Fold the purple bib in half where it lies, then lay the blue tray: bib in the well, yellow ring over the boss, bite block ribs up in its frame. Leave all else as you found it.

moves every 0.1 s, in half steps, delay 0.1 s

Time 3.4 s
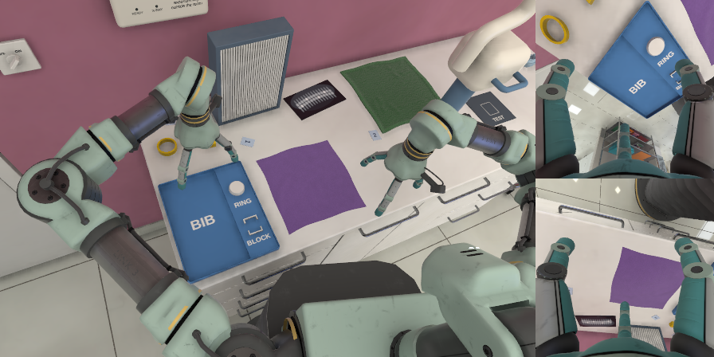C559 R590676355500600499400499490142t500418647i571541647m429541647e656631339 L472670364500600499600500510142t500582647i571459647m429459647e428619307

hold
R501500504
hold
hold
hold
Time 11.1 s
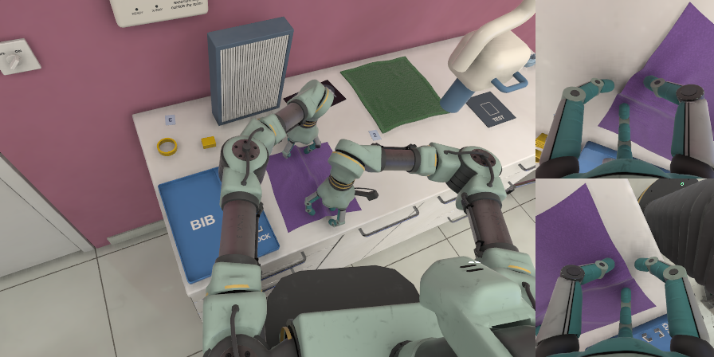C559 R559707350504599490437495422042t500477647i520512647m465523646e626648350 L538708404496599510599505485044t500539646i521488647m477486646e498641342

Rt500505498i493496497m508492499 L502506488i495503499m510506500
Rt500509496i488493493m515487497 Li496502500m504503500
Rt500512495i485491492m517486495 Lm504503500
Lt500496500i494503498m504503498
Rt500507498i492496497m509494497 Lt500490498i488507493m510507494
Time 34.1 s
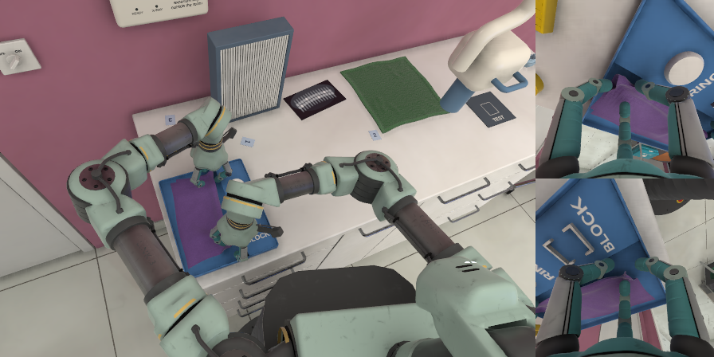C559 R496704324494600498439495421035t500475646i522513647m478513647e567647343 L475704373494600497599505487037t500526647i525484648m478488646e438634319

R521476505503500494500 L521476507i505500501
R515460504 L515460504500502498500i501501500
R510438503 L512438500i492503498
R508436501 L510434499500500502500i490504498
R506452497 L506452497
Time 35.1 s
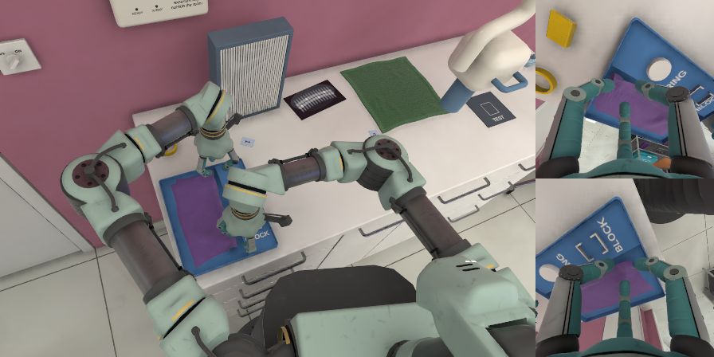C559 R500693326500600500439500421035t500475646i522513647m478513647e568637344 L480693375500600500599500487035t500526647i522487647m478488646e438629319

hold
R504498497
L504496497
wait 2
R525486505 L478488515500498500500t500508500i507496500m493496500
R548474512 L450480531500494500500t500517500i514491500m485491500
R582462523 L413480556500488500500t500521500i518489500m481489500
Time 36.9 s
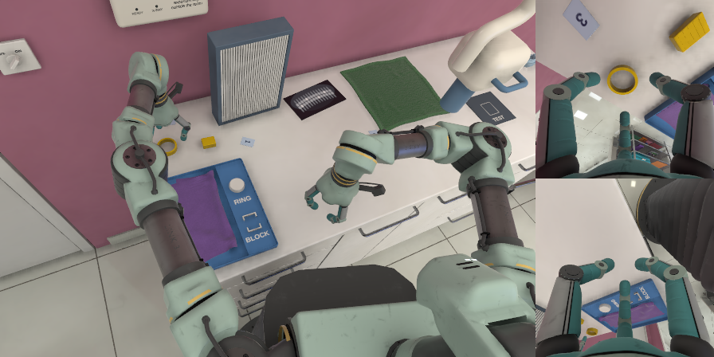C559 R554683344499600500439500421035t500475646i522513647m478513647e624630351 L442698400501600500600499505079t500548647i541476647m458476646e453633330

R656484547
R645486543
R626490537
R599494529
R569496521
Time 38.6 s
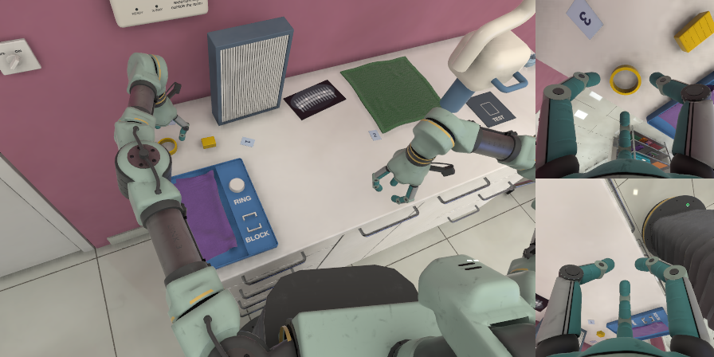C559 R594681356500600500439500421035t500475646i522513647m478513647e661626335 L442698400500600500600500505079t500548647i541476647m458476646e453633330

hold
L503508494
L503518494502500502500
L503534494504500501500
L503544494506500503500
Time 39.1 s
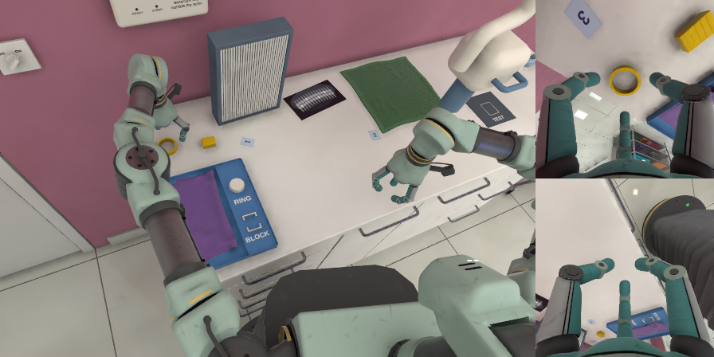C559 R594681356500600500439500421035t500475646i522513647m478513647e661626335 L442699400500600500600500505079t500548647i541476647m458476646e453634330

L503542492
L503534494504500501500
L503520494
hold
hold
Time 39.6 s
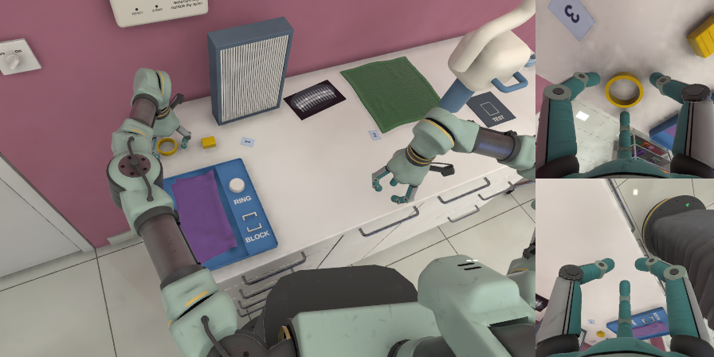C559 R594681356500600500439500421035t500475646i522513647m478513647e661626335 L442707400499600503600501505079t500548647i541476647m458476646e449638328

hold
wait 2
L499496496
L500496498
hold
hold
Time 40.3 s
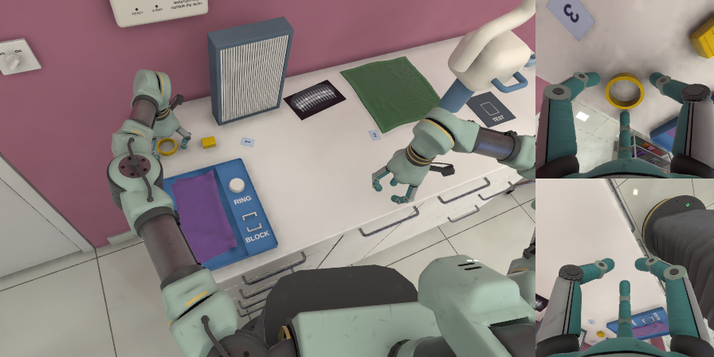C559 R594681356500600500439500421035t500475646i522513647m478513647e661626335 L442708400499600503600501505079t500548647i541476647m458476646e449638328

hold
Lt500496500i496502500m504502500
Lt500488500i490506500m510506500
Lt500488500i490506500m510506500
Lt500488499i489506499m510506500
Lt500493500i490506500m510506500
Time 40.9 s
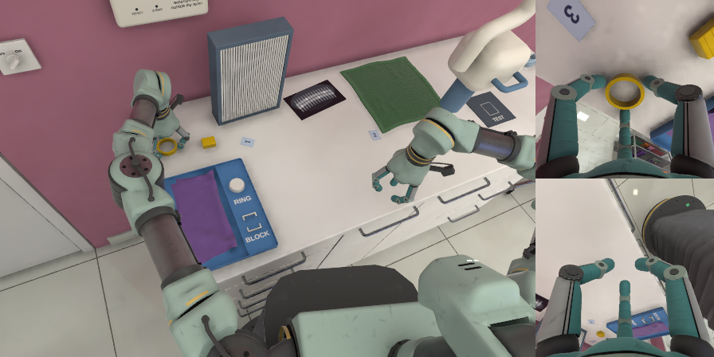C559 R594681356500600500439500421035t500475646i522513647m478513647e661626335 L442708400499600503600501505059t500537647i533481647m467481646e450639328

Lt500495500i495503500m504502500
Lt500497499i495503498m504502499
Lt500492497i490506495m509505496
Lt500488496i485509494m515508495
Li486508495m514508495
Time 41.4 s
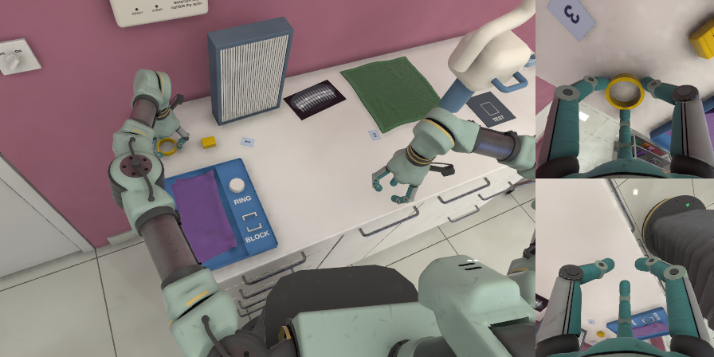C559 R594681356500600500439500421035t500475646i522513647m478513647e661626335 L442708400499600503600501505053t500534646i530483646m469483646e450639328

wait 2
L505474491498500500500
L513450488498496498500
L535426477496474499500
L559420462495448497500
L591430445496424499500e459472469
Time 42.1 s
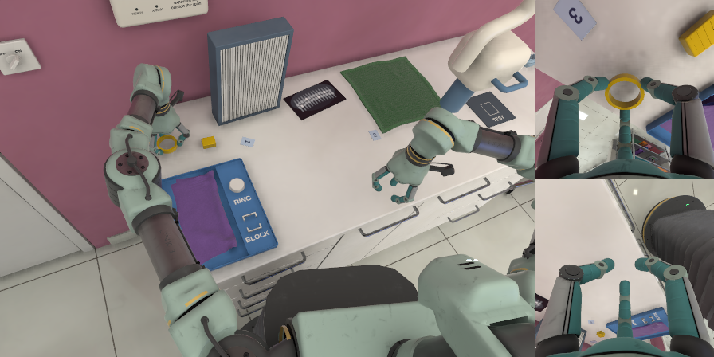C559 R594681356500600500439500421035t500475646i522513647m478513647e661626335 L443702399499600502600501508052t500533646i529483646m470483646e448635327

L612446432498410500500
L629468424500404502500
L636486419500402502500
L642498416500400502500
L642506416500398502500
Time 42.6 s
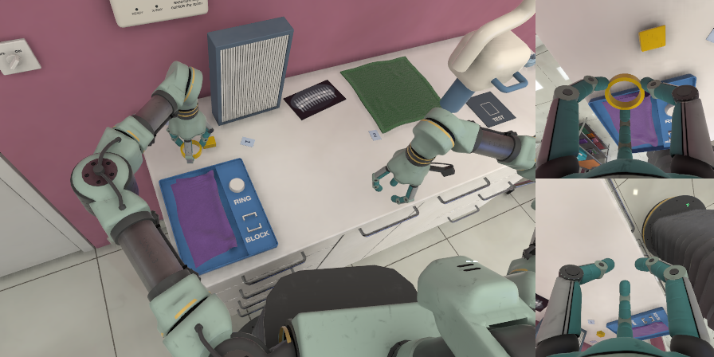C559 R594681356500600500439500421035t500475646i522513647m478513647e661627335 L465692386498600501578501562052t500533646i529483646m470483646e440631320

L631512423500406502500
L616518432500416502500
L587524446500434502500
L565522459500452500500
L537516477500470500500
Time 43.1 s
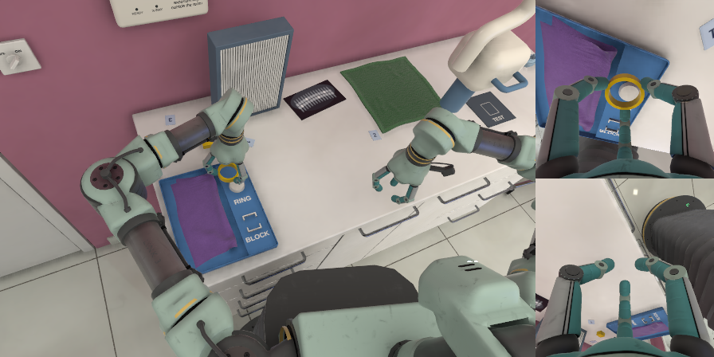C559 R594681356500600500439500421035t500475646i522513647m478513647e661627335 L491695371496600499527502596052t500533646i529483646m470483646e442637323

L518508487
hold
hold
hold
hold
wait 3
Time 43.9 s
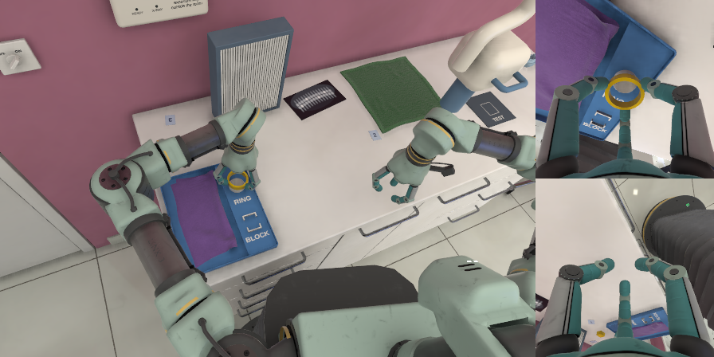C559 R594681356500600500439500421035t500475646i522513647m478513647e661627335 L495698369496600499514502599052t500533646i529483646m470483646e444640324

hold
hold
L498498500
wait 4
L500502498
L500506498
L498510498
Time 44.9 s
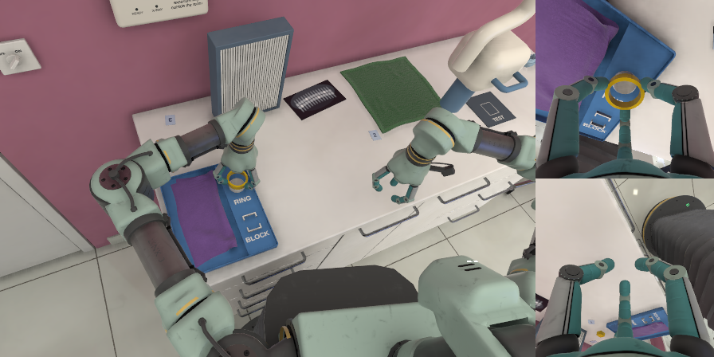C559 R594681356500600500439500421035t500475646i522513647m478513647e661627335 L495698369496600499514502599052t500533646i529483646m470483646e444640324

L498512498
L498512498i487508496m514507496
L498512498
L498512498
L500512498
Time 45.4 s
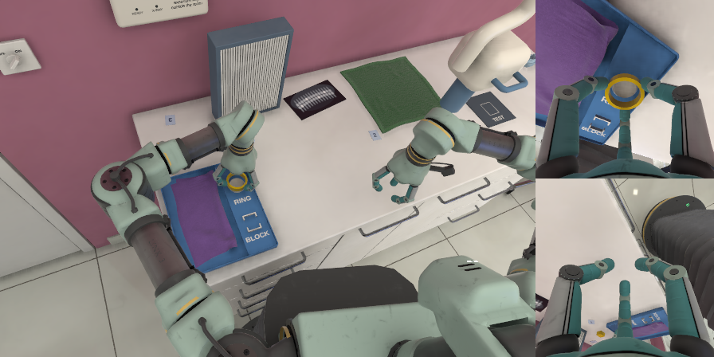C559 R594681356500600500439500421035t500475646i522513647m478513647e661627335 L495700369496600499514502599052t500533646i529483646m470483646e444641324

L500514498
L500514498
L499514496
L499512496
L500508498
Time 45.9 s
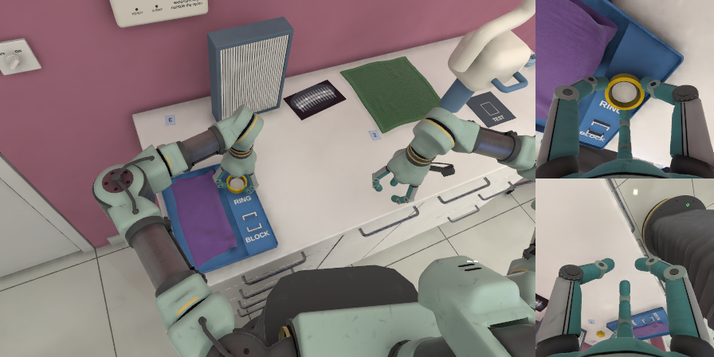C559 R594681356500600500439500421035t500475646i522513647m478513647e661627335 L495704369496600499514502599052t500533646i530483646m470483646e444643323

hold
L500500498
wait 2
Lt500494498i491505497m509505497
Lt500499500i498501500m502501500
Lt500501500i501499500m499499500
Lt500503500i502499500m498499500
Lt500504500i503498500m497498500
Lt500507500i505497500m495497500
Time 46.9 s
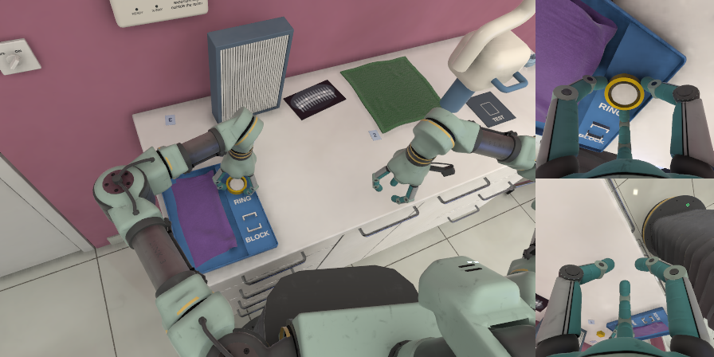C559 R594681356500600500439500421035t500475646i522513647m478513647e661627335 L495705369496600499514502599056t500535646i531482647m468481646e444644323

Lm494497500
Lm493497500
Lm494497501
Lm495498501
Lm496498501
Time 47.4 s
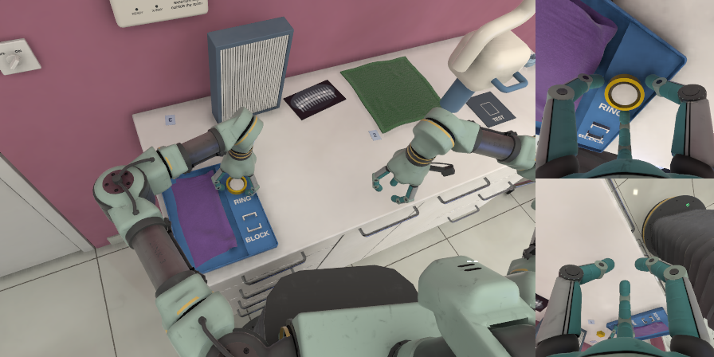C559 R594681356500600500439500421035t500475646i522513647m478513647e661627335 L495705369496600499514502599068t500542646i536479647m462478646e444644323

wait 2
L500458498502500498500
L500418498
L500380500m501500500e499434504
L501378496500500502500m503502500e507432507
L501410496m504502500e509450509
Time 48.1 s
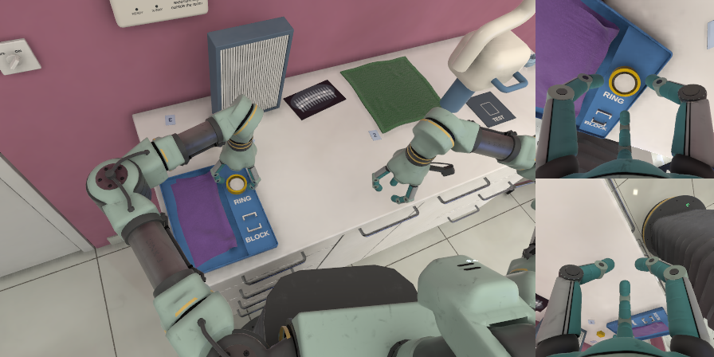C559 R594681356500600500439500421035t500475646i522513647m478513647e661627335 L495693369497600499514501599070t500542646i536479647m460477647e443638323

L501450496
hold
hold
hold
hold
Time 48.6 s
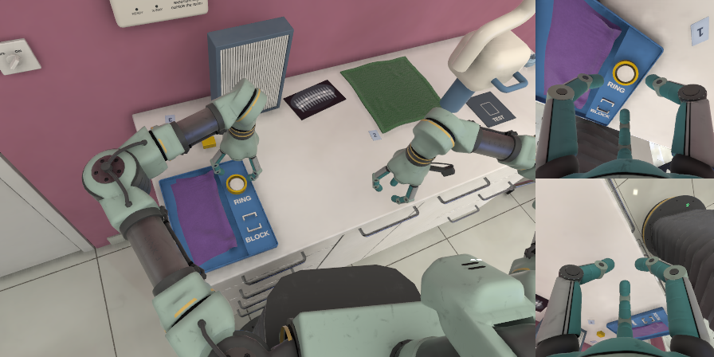C559 R594681356500600500439500421035t500475646i522513647m478513647e661626335 L495684369496600499514501599068t500542646i536479647m463479647e444632324

B500502505
B499507518
B497514536
B495520552
B494524563
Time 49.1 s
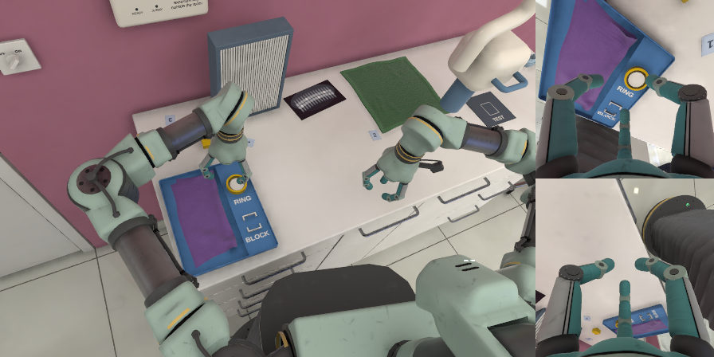C559 R584681358499600500444499417035t500475646i522513647m478513647e654626339 L485684364496600499508502600068t500542646i536479647m463479647e438632318

R491494495 B494525567
B495524563
L506496499 B496519551
B497513534
B498506517
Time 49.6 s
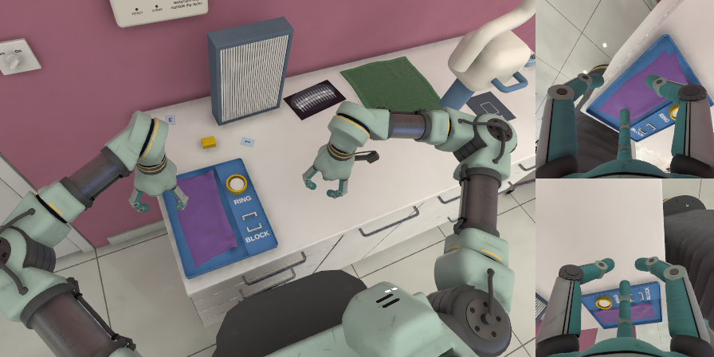C559 R548680357500600500463500407035t500475646i522513647m478513647e621626354 L449685343497600499487501599068t500542646i536479647m463479647e414632288

B500505514
B501510527
B502518546
B502524560
B502526567
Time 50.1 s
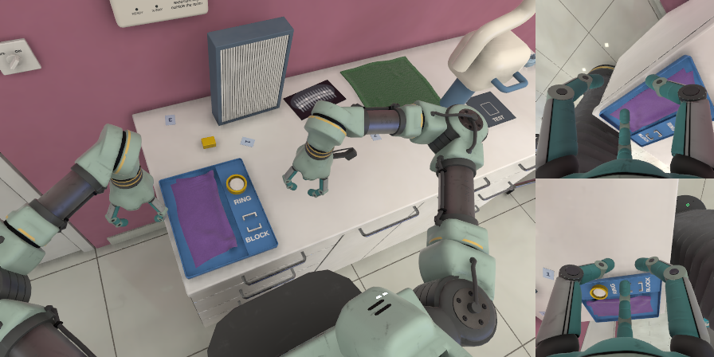C559 R533681356499600500472499404035t500475646i522513647m478513647e606626359 L437684332496600498477501597068t500542646i536479647m463479647e406632274

B501526566
B501522557
B501516541
B501508522
hold
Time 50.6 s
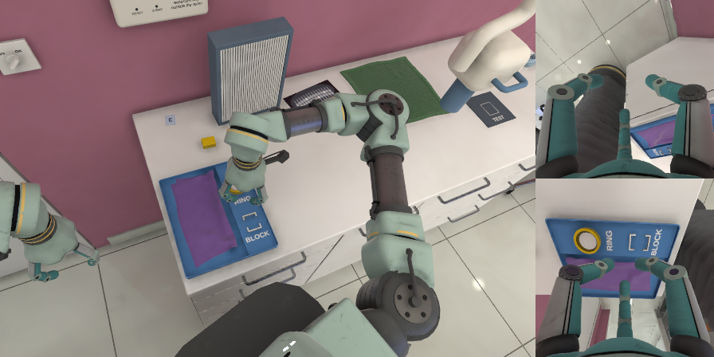C559 R499680347500600500491500400035t500475646i522513647m478513647e569626366 L408684305498600498459501591068t500542646i536479647m463479647e391632241

hold
hold
hold
hold
hold
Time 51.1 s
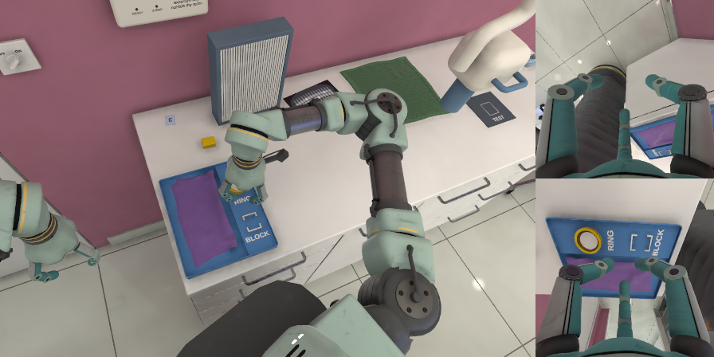C559 R500681348500600500492500400035t500475646i522513647m478513647e567626366 L409684306497600497459501591068t500542646i536479647m463479647e390632240

hold
hold
R488504530502516500500t500498500i502501500m498501500
R472510562504536499500t500490500i509505500m491505500
R451520602508560499500t500484500i514508500m486508500
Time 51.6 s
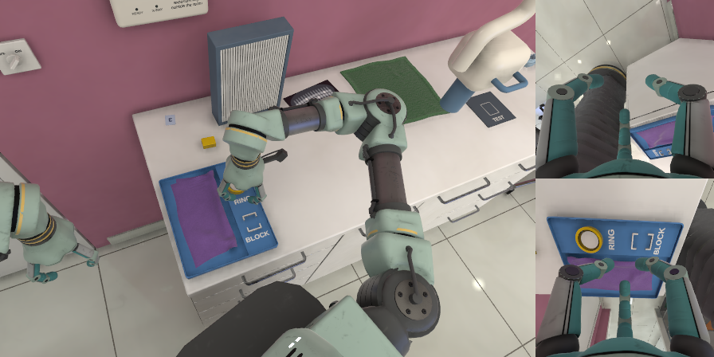C559 R498681350500600500488500401037t500474646i523513647m477513647e567626366 L409684306497600497459501591068t500542646i536479647m463479647e390632240

R439526628510574501500
R431532645512584500500
R428536653514588502500
R429538655516590502500
R430536653516588502500
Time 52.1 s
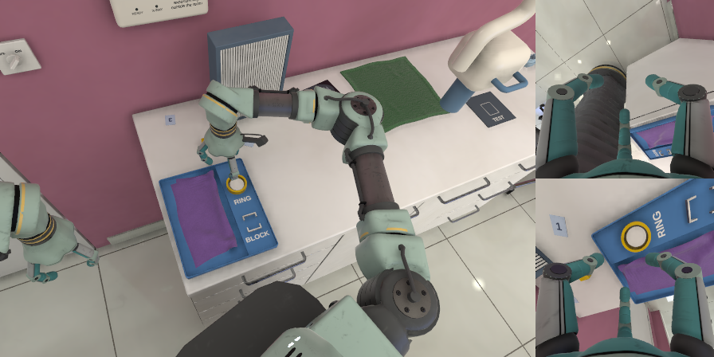C559 R485687377502600506439506421067t500458646i536521647m464521647e556629366 L409684306497600497459501591068t500542646i536479647m463479647e390632240

R436538638514580502500
R443536617513570504500
R458534589513554504500
R472526560511540505500
R487516534506524503500
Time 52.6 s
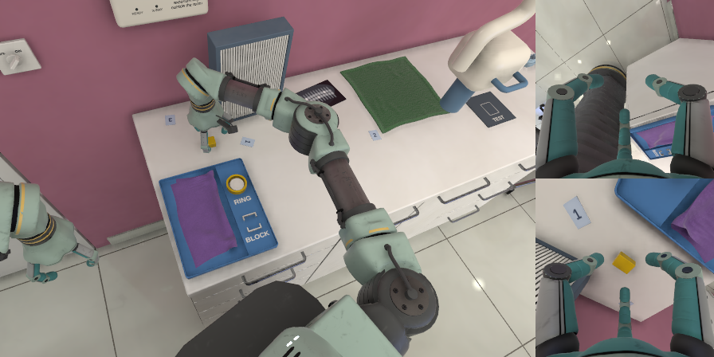C559 R473695403506599513408510461067t500458646i536521647m464521647e535634363 L409684306497600497459501591068t500542646i536479647m463479647e390632240

hold
hold
hold
hold
hold
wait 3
